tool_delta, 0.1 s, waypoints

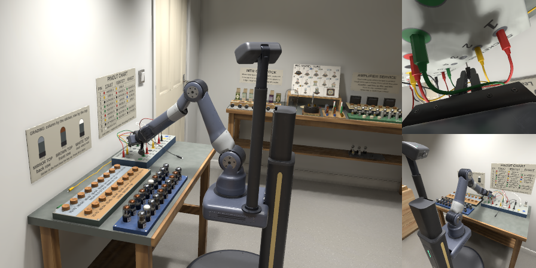R -361 675 1965, -52 53 67, -80 -3 -59, 10. Base. Camera 767, 1 29 96, 100 -3 0

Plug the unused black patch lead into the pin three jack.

R504499505500500500490 B500500500
